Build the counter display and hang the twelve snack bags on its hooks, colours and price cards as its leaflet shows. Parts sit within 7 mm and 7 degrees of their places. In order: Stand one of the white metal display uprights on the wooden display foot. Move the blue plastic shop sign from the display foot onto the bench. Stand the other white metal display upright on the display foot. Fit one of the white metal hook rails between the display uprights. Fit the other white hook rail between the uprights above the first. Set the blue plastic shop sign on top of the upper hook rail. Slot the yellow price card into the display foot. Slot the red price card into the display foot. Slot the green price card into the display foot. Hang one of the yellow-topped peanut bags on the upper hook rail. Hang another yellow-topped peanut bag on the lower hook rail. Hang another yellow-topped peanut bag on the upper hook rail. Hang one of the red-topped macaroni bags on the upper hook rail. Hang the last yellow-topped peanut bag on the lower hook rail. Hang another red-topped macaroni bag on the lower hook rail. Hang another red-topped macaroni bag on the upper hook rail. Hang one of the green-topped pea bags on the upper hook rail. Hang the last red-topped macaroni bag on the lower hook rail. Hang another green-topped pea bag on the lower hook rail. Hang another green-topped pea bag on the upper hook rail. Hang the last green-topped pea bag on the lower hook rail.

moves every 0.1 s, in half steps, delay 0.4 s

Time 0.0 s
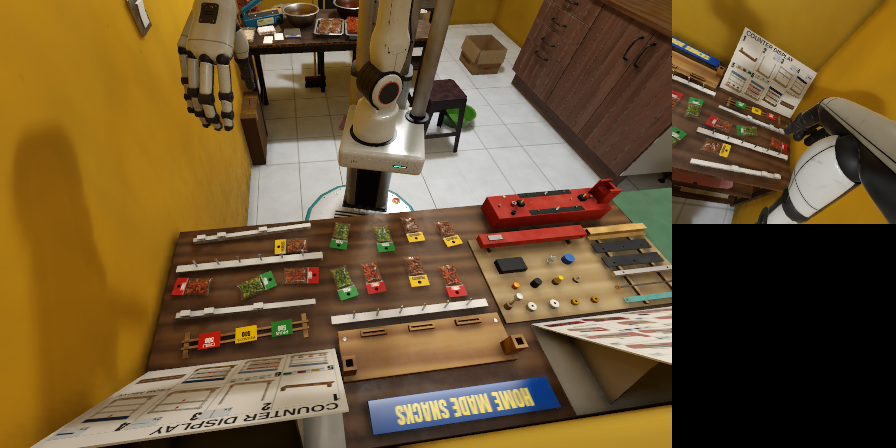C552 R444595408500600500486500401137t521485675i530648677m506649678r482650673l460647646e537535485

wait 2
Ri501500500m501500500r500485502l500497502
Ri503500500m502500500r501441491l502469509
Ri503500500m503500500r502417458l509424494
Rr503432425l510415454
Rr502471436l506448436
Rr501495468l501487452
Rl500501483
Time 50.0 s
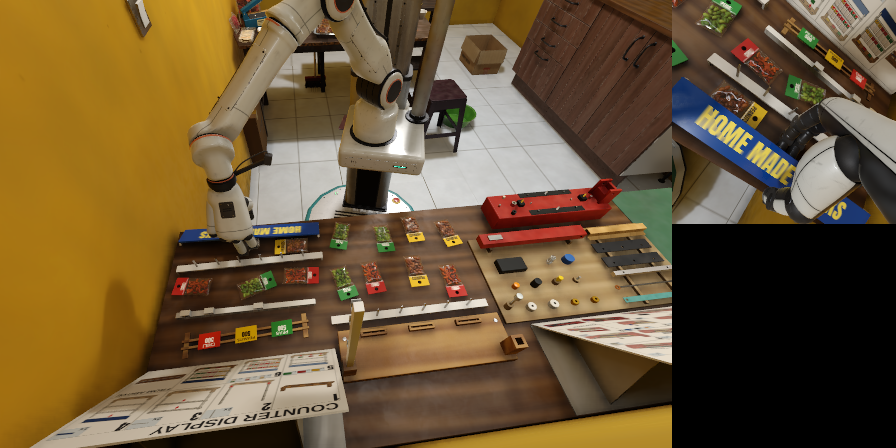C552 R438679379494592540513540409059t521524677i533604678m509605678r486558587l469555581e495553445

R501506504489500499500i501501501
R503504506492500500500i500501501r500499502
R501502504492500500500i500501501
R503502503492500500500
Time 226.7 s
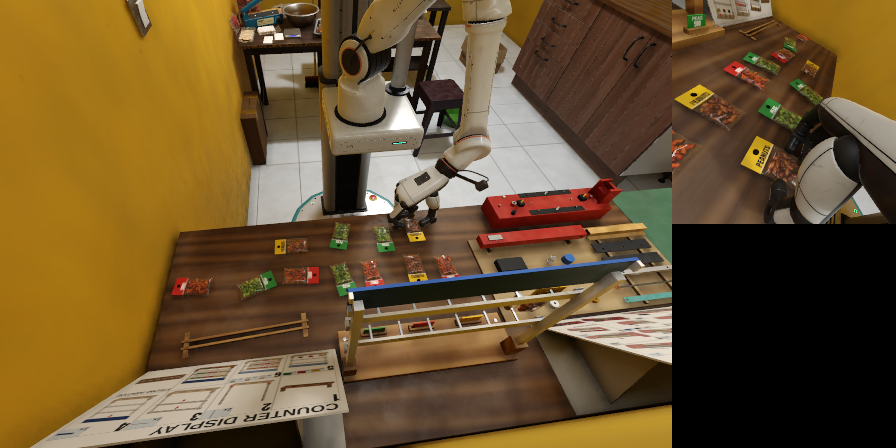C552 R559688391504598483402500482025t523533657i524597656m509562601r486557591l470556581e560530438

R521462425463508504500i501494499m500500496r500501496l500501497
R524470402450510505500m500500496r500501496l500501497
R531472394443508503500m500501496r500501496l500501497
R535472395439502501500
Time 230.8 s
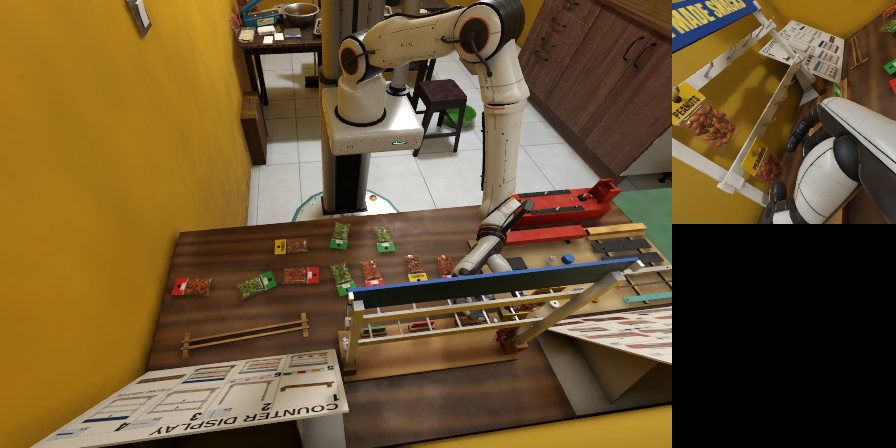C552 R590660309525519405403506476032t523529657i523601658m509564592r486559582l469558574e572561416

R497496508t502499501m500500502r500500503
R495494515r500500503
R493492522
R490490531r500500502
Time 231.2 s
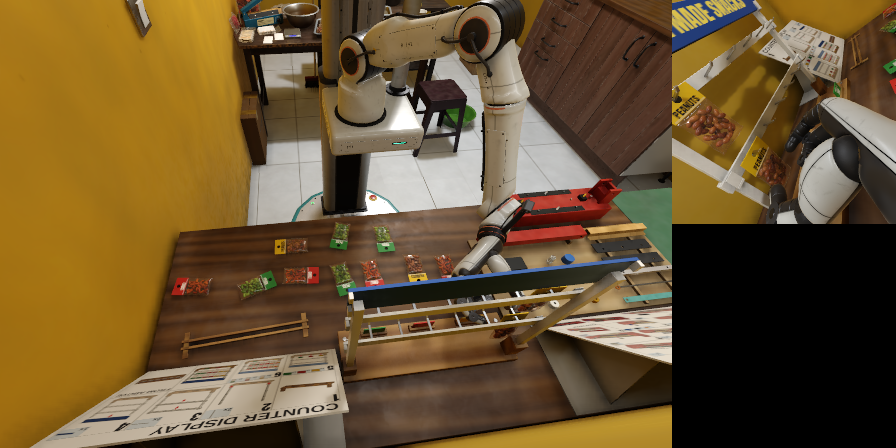C552 R590660309525519405403506476034t519528661i522605663m509562603r486558589l470556582e572561415

R485488546500500494500
R476488563502500490500m500500501
R466490558505500476500
R462498532513500458500
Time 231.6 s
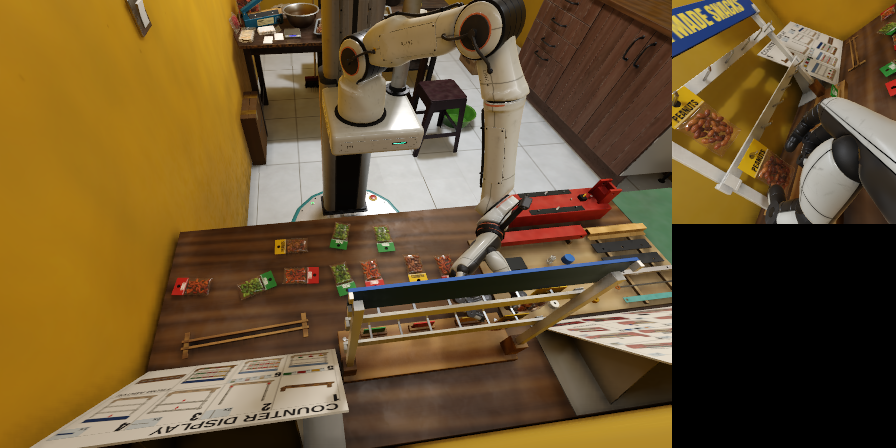C552 R589660312525519405403506476035t521527662i522605663m509562605r486557593l470556584e572559417

R464506508518500448500
R472508496521500446500
R481508491527498446500
R485506489529496449500
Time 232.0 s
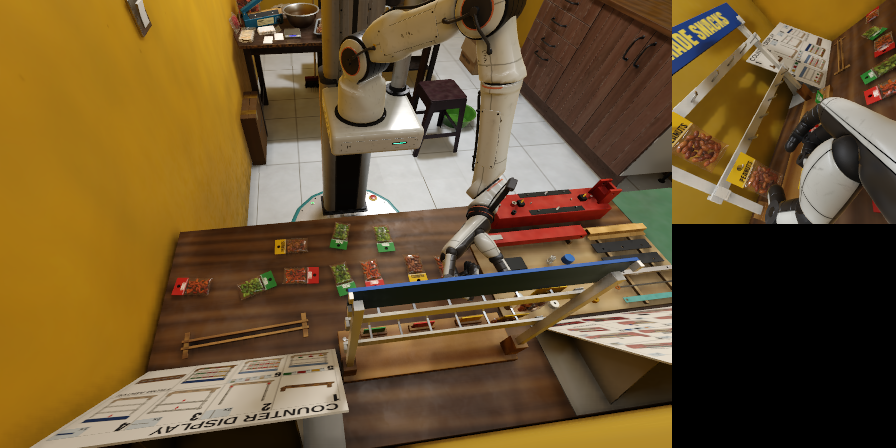C552 R585658323527519406404516476035t521527662i522605663m509562606r486557594l470556584e570551422

R486502491532494452500
R486500491536492454500
R482498495537492458500
R477496502536492468500
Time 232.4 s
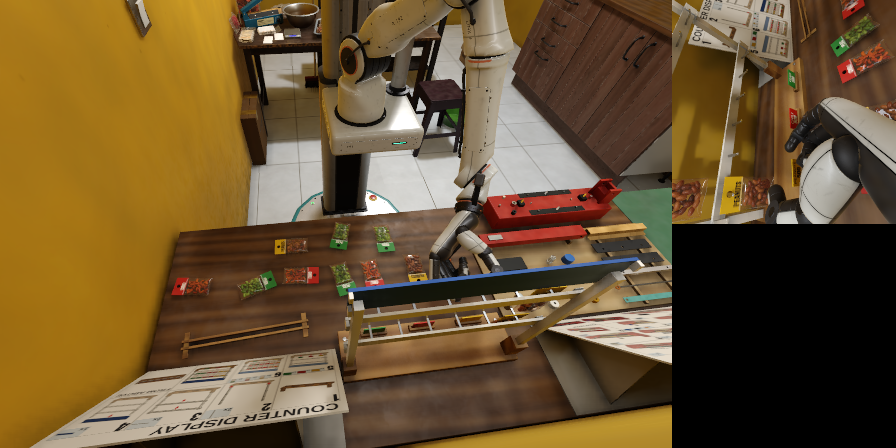C552 R580660323534520408416551480035t521527662i522605663m509562606r486557594l470556584e559539424

R473496506534492475500
R457498512539494481500
R435500518545496484500
R425500522542498489500
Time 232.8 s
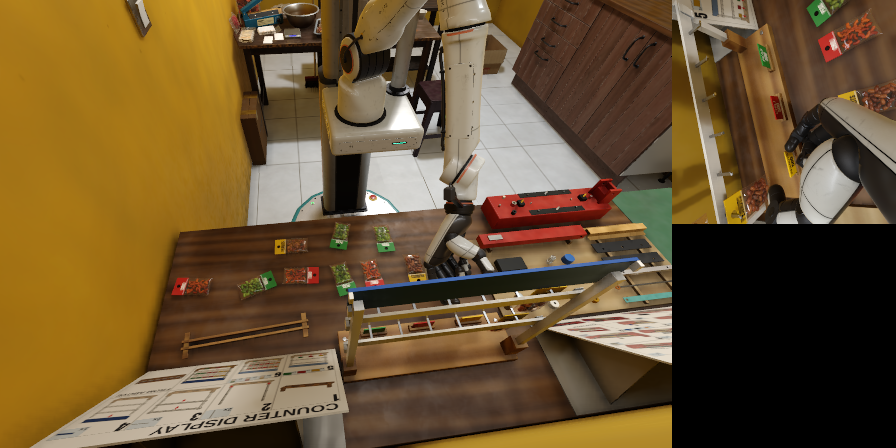C552 R577661321546528416444583497035t521527662i522605663m509562606r486557594l470556584e544530426

R417504527540500496500
R411504530537502499500
R396508535540508502500
R383510541542512508500
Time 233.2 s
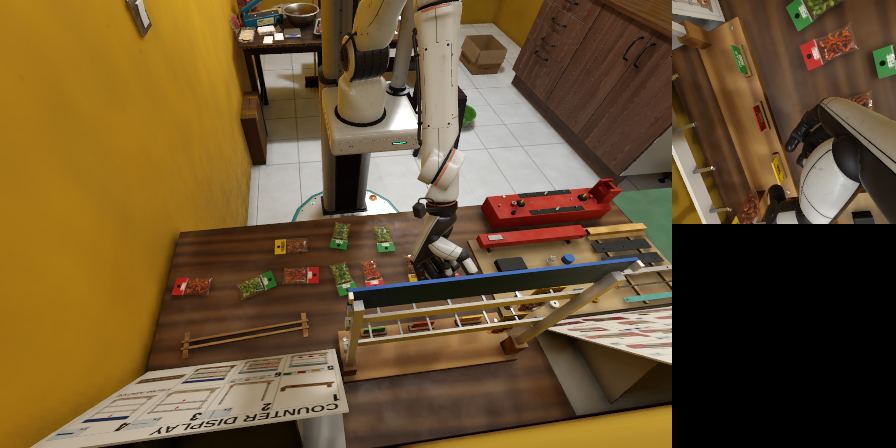C552 R569662324554543428458588521035t521527662i522605663m509562606r486557594l470556584e533525428

R379508542542512510500
R383508544539514510500
R386508544536518513500
R386508547535520514500
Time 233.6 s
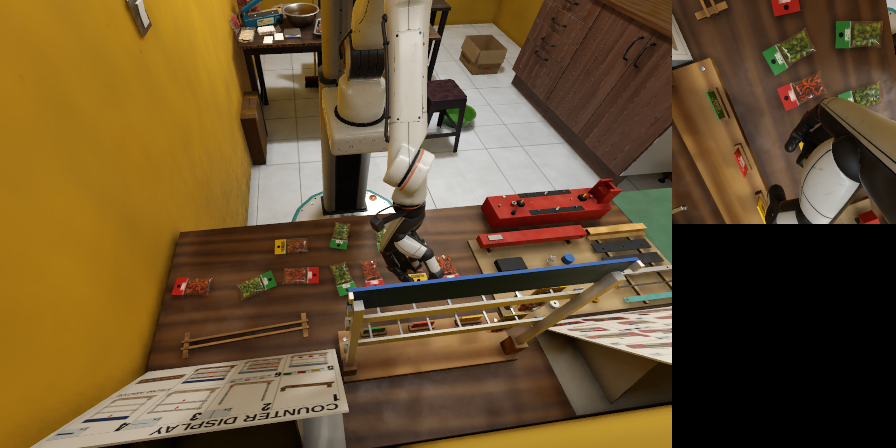C552 R549665332553562442460579547035t521527662i522605663m509562606r486557594l470556584e524524428

R386506550536522516500
R388508553536522516500
R391510556535524517500
R393514557536526519500
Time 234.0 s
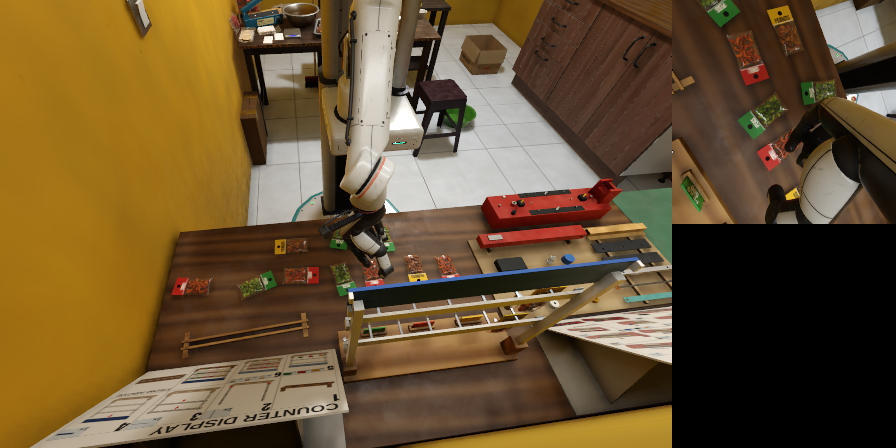C552 R522667342542580458462558572035t521527662i522605663m509562606r486557594l470556584e516526425

R394518562537526520500
R404522561536526519500
R424526553530524516500
R447524540523518514500
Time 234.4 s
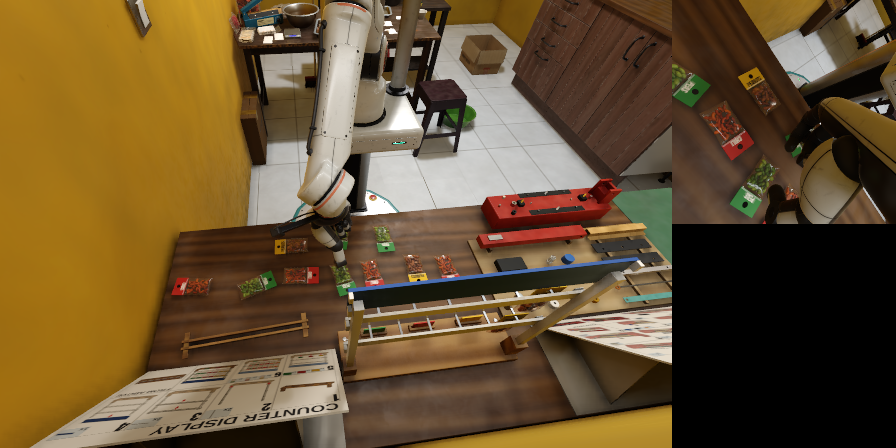C552 R497670354527593475470533590035t521527662i522605663m509562606r486557594l470556584e508531420

R472514523514508509500
hold
hold
R501500501
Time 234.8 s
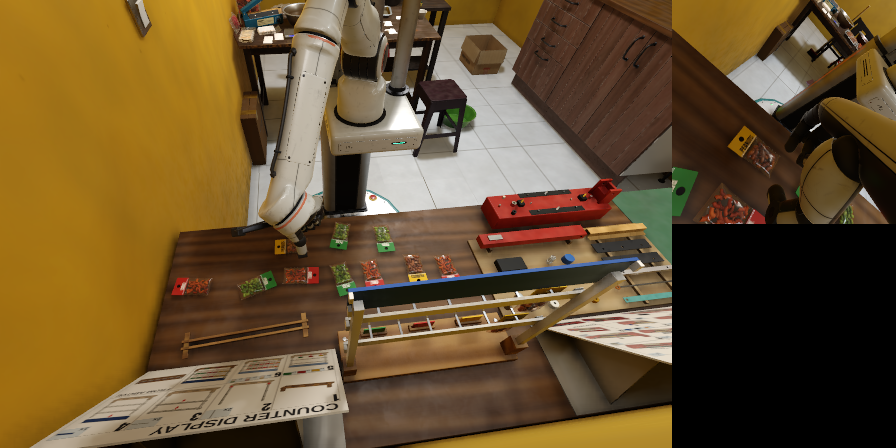C552 R475674368513599495486507599035t521527662i522605663m509562606r486557594l470556584e499539413

hold
hold
R503500503
hold
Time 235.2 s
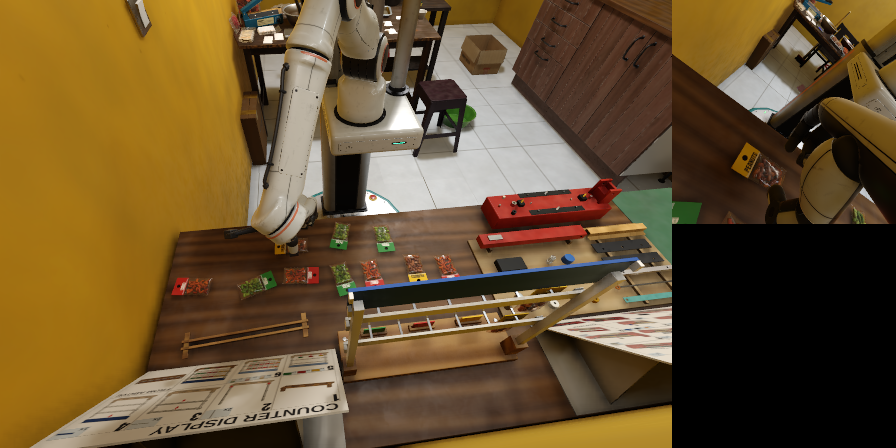C552 R471676371509600501490500599035t521527662i522605663m509562606r486557594l470556584e497542410

hold
hold
R501516501
R501534501
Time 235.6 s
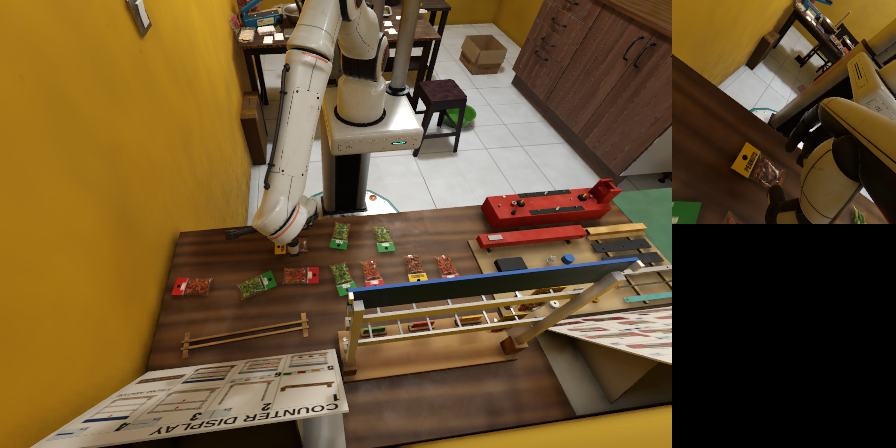C552 R472677371508600501490500599035t521527662i522605663m509562606r486557594l470556584e497542410

R501540501
R500532500
R499524501
R500516503
R500506503
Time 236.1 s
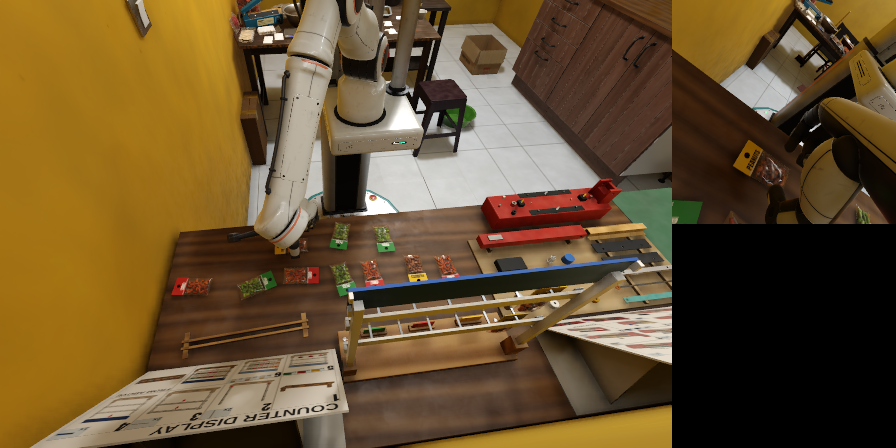C552 R472681371508600501490500599035t521527662i522605663m509562606r486557594l470556584e497545409

hold
hold
R501504501t502506492i501495493
R501510501
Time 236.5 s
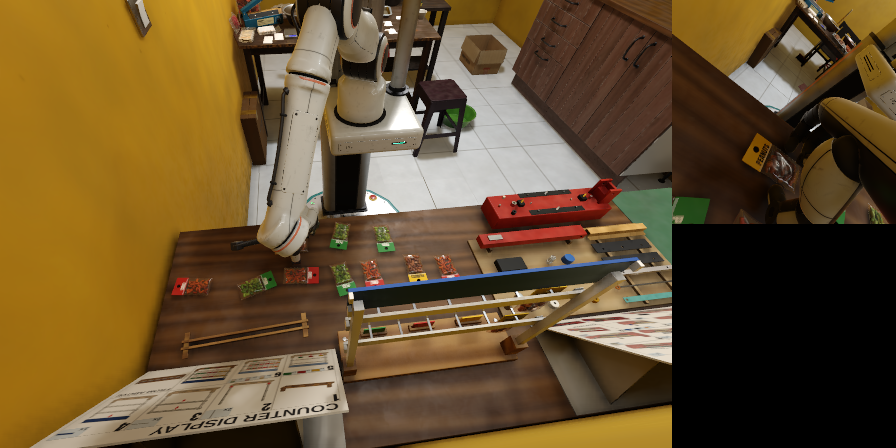C552 R472687371508600501490500599035t521527662i522605663m509562606r486557594l470556584e496548406

R501510501i501496495
R501506501t501502499i501497499
Ri500495500
Rt499498503i500499500
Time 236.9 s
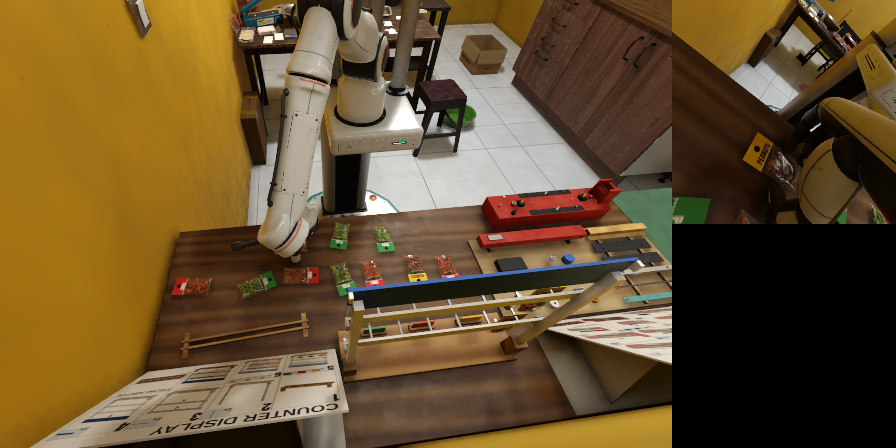C552 R472688371508600501490500599030t523531658i523601659m509562606r486557594l470556584e496548406

Rt499500502i500498499m500500498r500500499l500500499
Rt500504501i501497499m500499495r500500496l501500496
R501496501t500505500i501495498
R500488503500498500500m500500495r500500496l501501496
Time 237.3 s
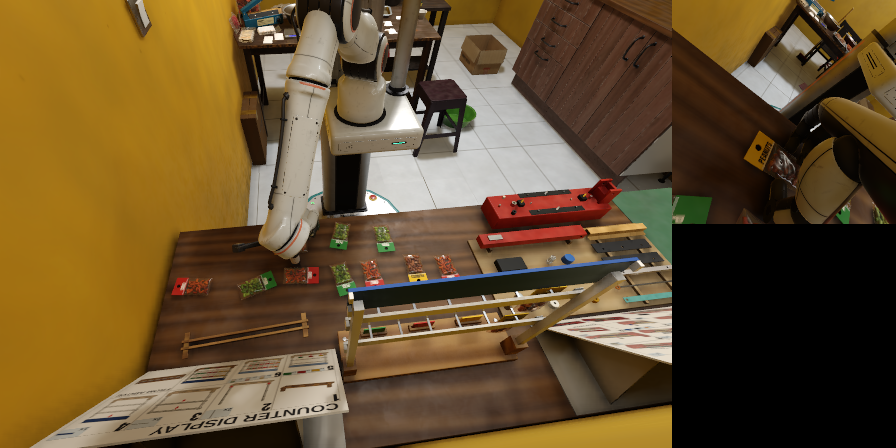C552 R472689371508600501490500599026t524533655i524598656m509562606r486557594l470556584e496549405

R500478503t501505497m500500495r500500496l501501496
R503466500499500499500r500500496
R512446492493498495500m500500496r500501496l500501497
R528430483488492492500t501507497i501494499m500500496r500501496l500501497
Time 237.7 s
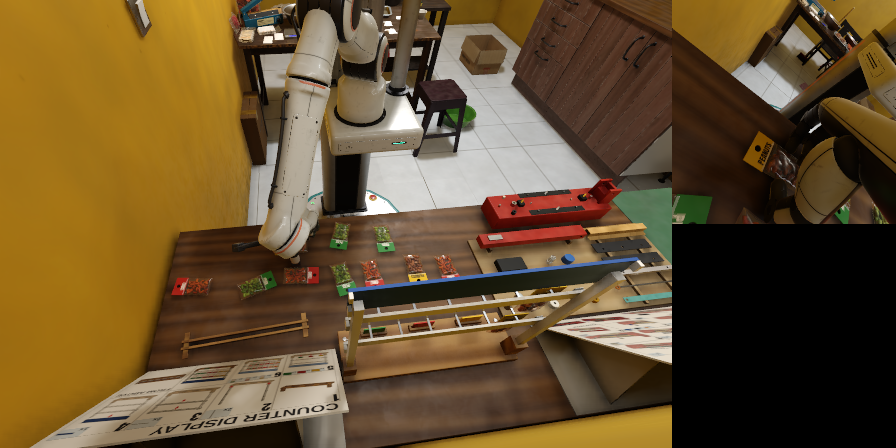C552 R472688370508600501490500599025t523534657i524597656m509561601r486557590l470556581e496549405

R557434464477484486500
R582452450466478480500m500500496r499501496l500501497
R596468445460474477500
R602476445460472477500t500505498i501493498m500501497r499502498l500501498
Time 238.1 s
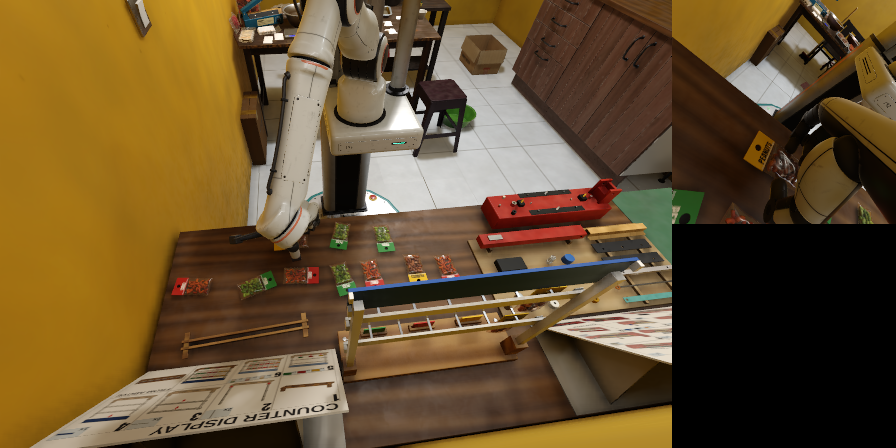C552 R473681370510599498488503599024t524534655i524597656m509562596r486557586l470557577e497544409

R604480448460474480500
R607482451458474481500m500502499r500502499
R610484454458474484500
R610482457458474484500
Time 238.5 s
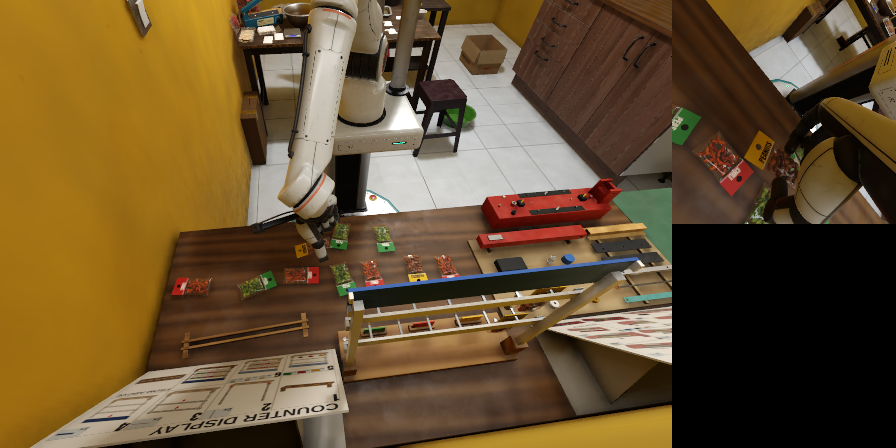C552 R493669357527593476473532591024t524535654i524598656m509562591r486558581l469559573e505532419

R609480460457474488500
R611478461454476491500
R612474466449476495500
R606472468449478500500
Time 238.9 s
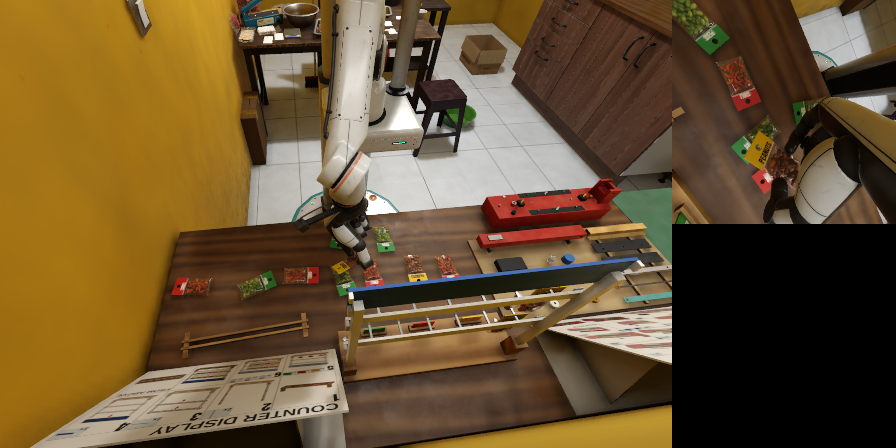C552 R518665345545579457462560571025t524534654i524597656m509564589r486560580l469559572e513525427

R579476480460484504500
R550480490470490506500
R537482493476492506500
R537484493476492506500
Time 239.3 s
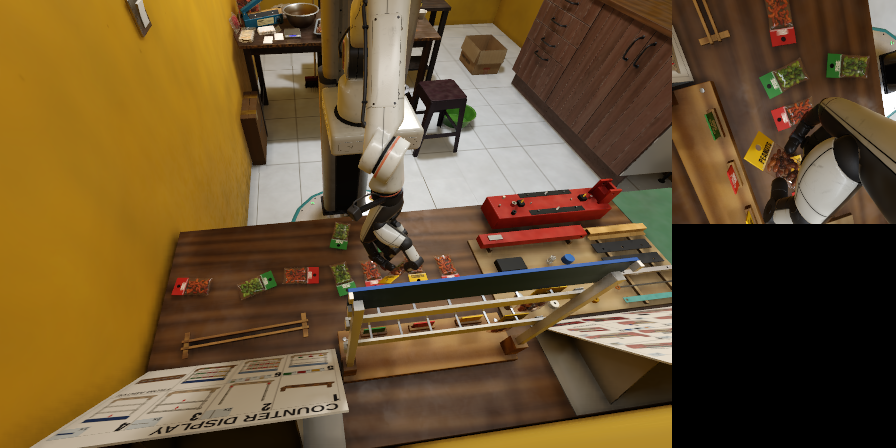C552 R544660336558558443455581538025t524534654i524597656m509564589r486560580l469559572e520521434

R537482496474492513500
R537478499468492524500
R536472497465494529500
R525474501469496531500
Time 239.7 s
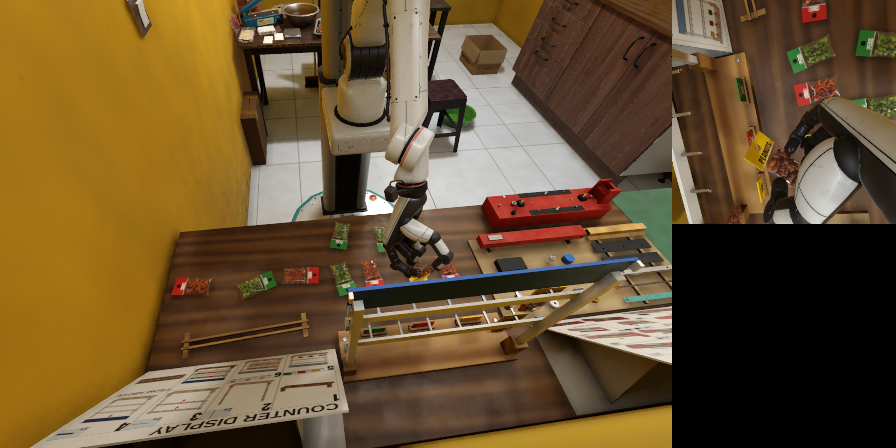C552 R556655332560547436450585515025t524534654i524597656m509564589r486560580l469559572e525519438

R513476505474500531500
R508474506477500534500
R508468506477502543500
R508460506475504550500
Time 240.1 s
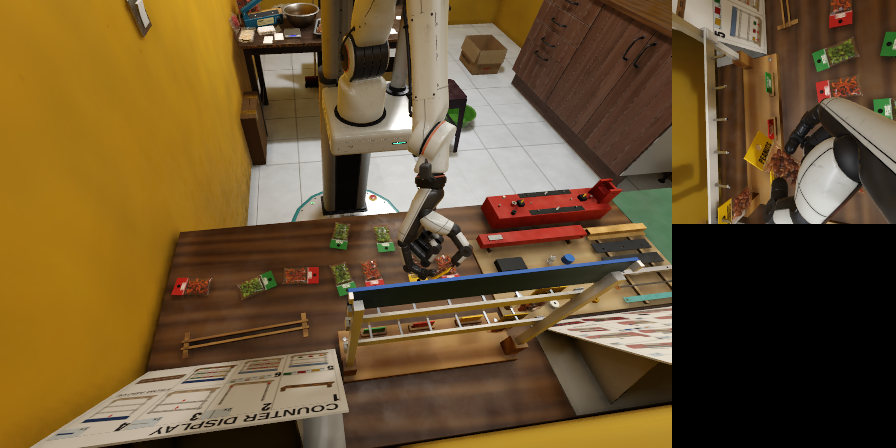C552 R564650331557541429435575492025t524534654i524597656m509564589r486560580l469559572e530518441

R513454502478504553500
R523448487481506553500
R538442465482510552500
R545448445485510543500
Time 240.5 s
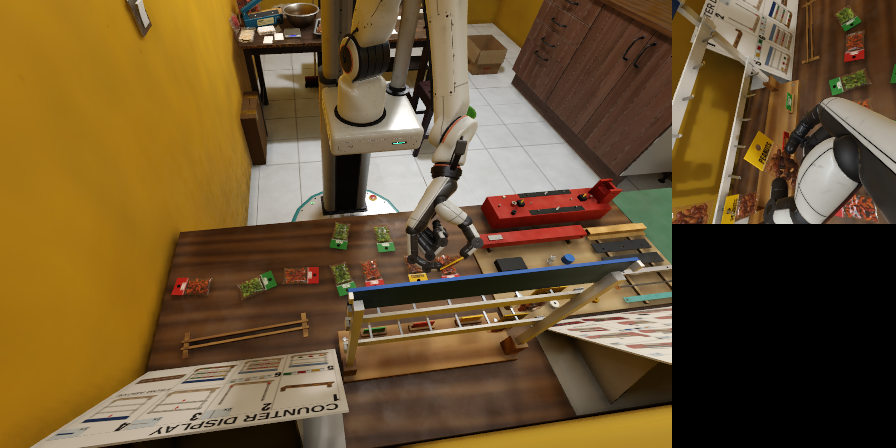C552 R565645332547542422418555481025t524534654i524597656m509564589r486560580l469559572e536518443

R536472432490508525500
R520492439492506510500
R507498466
hold
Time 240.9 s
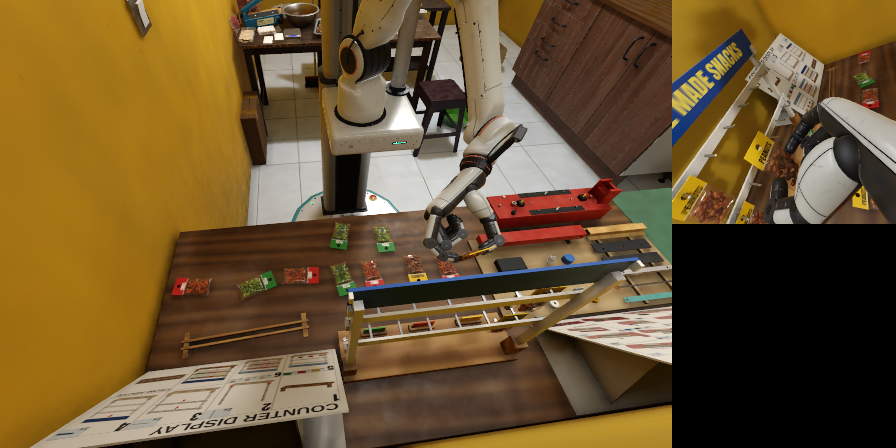C552 R570632328523545414403511479025t524534654i524597656m509564589r486560580l469559572e546521441

hold
hold
hold
hold
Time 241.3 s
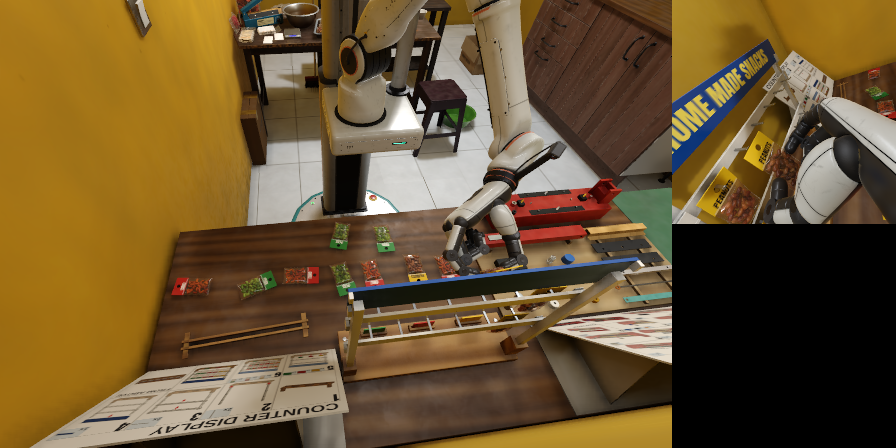C552 R574630317516544412402502483025t524534654i524597656m509564589r486560580l469559572e552528434

R497498500
hold
R496496501
hold
hold
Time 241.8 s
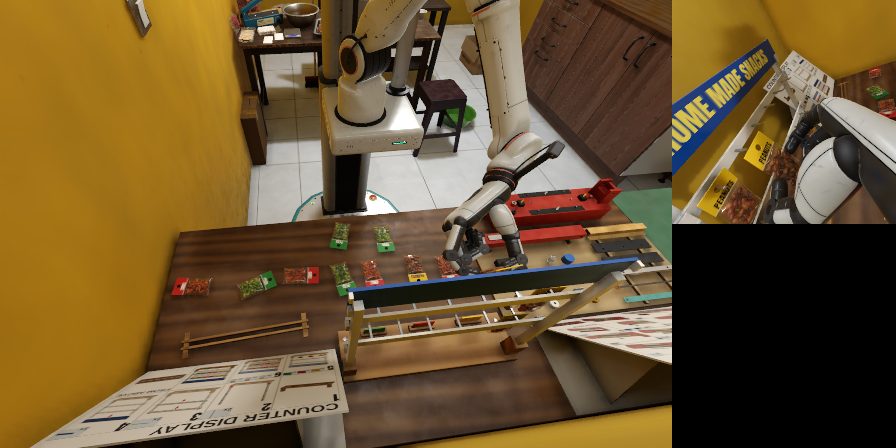C552 R574630318517543411402502483025t524534654i524597656m509564589r486560580l469559572e552528434

R501492499513506505500
R504486496522510510500
R505488493517506506500
R502496490t501506499r500501499
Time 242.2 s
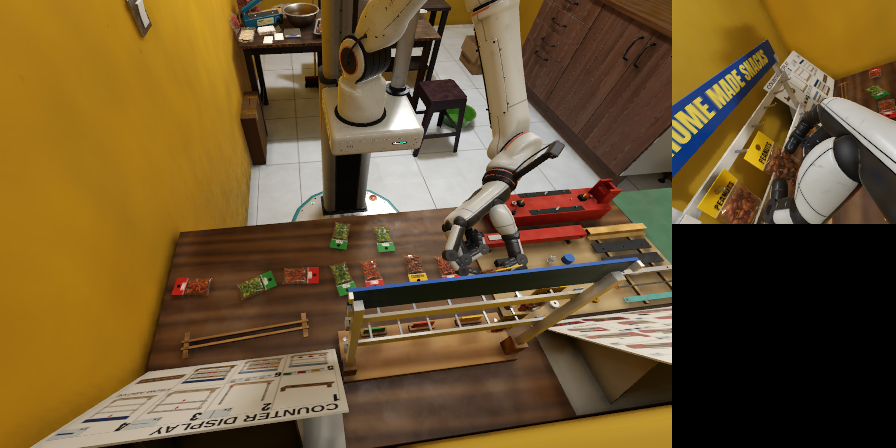C552 R574630317517543411402502483025t524534654i524597656m509564589r486560580l469559572e552528434

R501502486
R501504483
R500504473
R502500466
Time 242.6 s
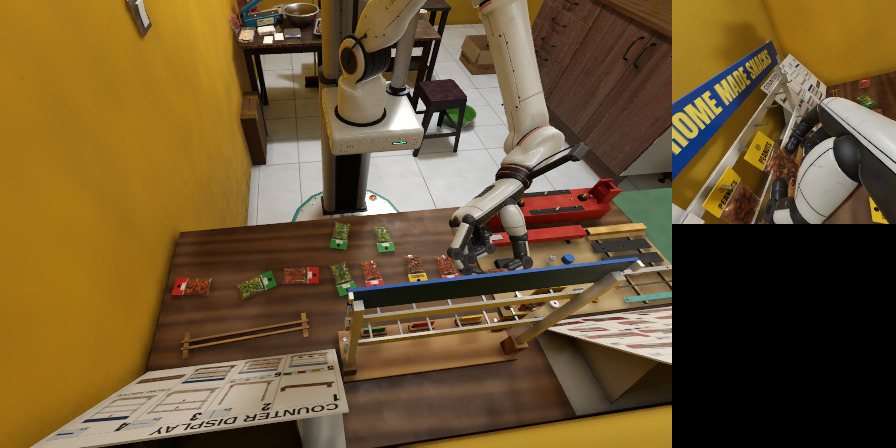C552 R575629316510553416401499487025t524534654i524597656m509564589r486560580l469559572e552528434

R501498477
R499500493t500505499i500495499
Rt500503500i500497500
Rt500498502i500501502m500498516r500496514l501496512
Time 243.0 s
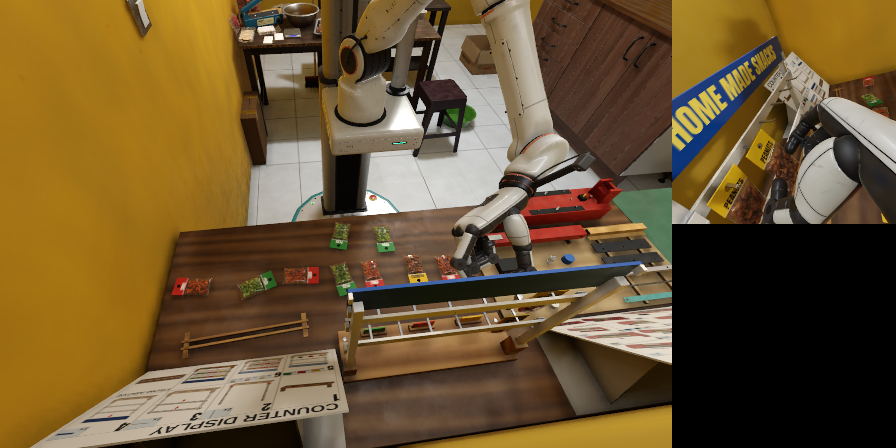C552 R576629312511553416401499487025t524534654i524597656m509564589r486561580l469559572e553530432

Rt500502502i500498502
Rt500504501i500497501l501498510
Rt500506500i500495500
Rt500505500i501495500
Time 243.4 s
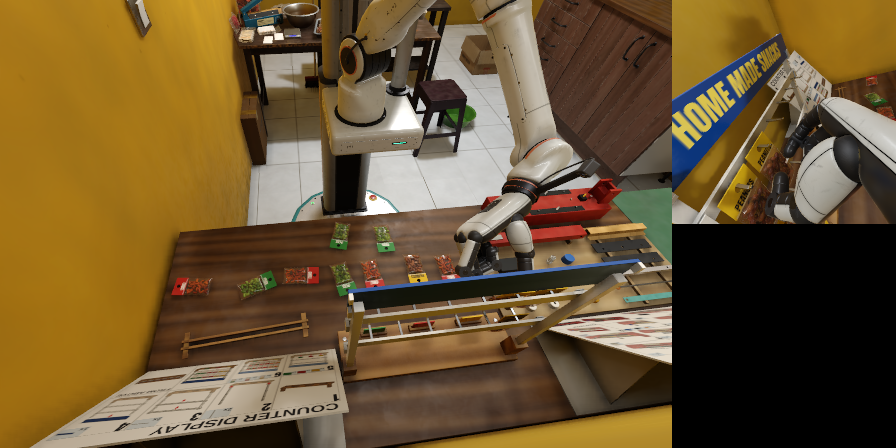C552 R576630309511553416401499487014t524541653i525589654m509564589r486561580l469559572e554531430

Ri501495500
Rt500503500i501495500
Rt500503500i500495500
Rt500504499i500495500
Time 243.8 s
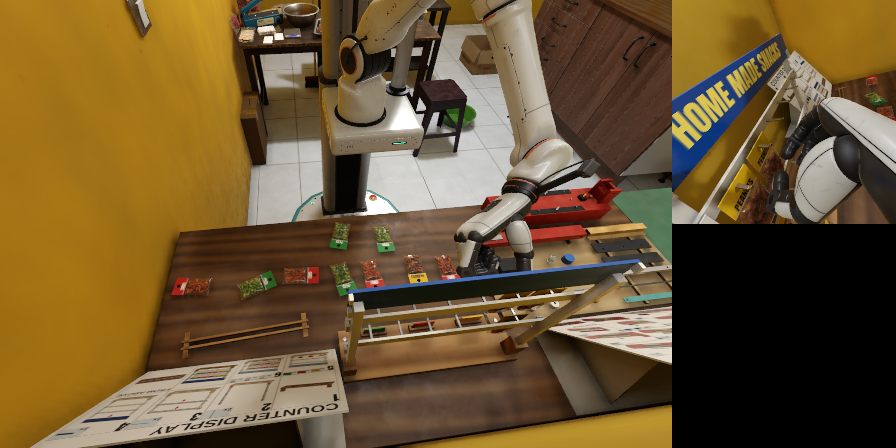C552 R576630309511553416401499487007t525545655i525586656m509562605r486557593l470555585e554531430

Rt500504500i500495500
Rt500504500i501495500
Rt500504500
Rt500504500
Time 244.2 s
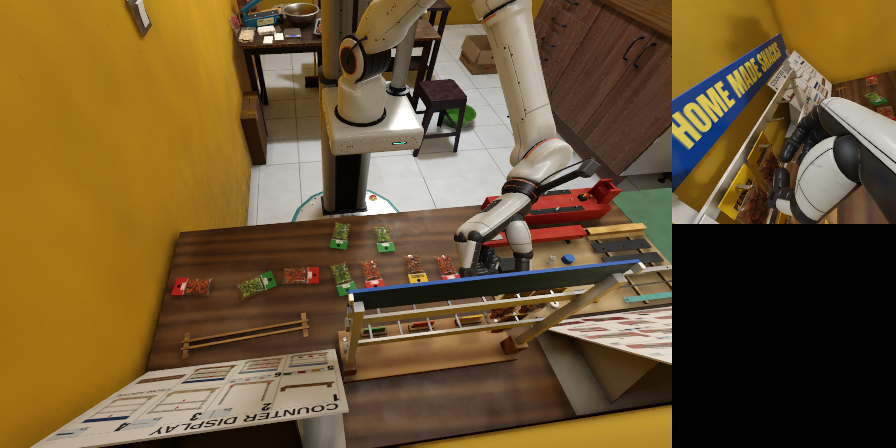C552 R576630309511553416401499487001t525549655i526580657m509562605r486557594l470555585e554531430

Rt500504500
Rt500505500
Rt500501499i500498499
Rt500502498i500497498m500500497r500500498l500501498
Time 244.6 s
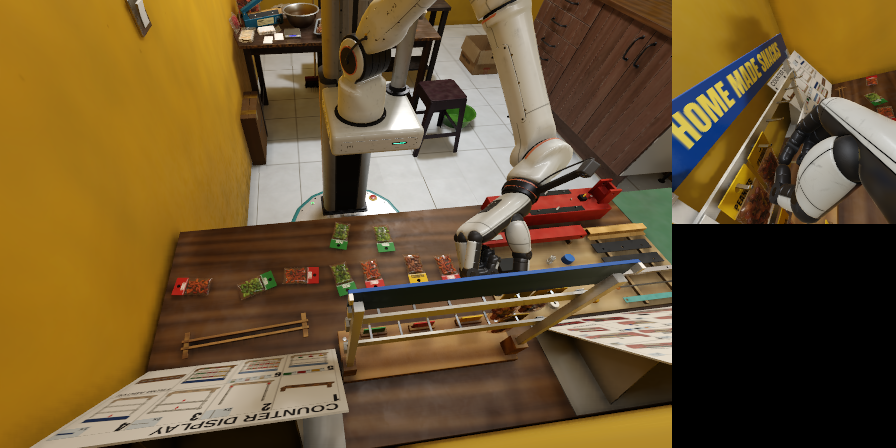C552 R576630309511553416401499487000t525554655i527575657m509562605r486557594l470555585e554531430

Rm500500495r500500496l500500496
Rt500501499i500498499m500500497r500500497l501500497
Rt498493503i498508503m499499500r500500499l501500500
Rt498481506i497520506m499500503r500500502l500500502
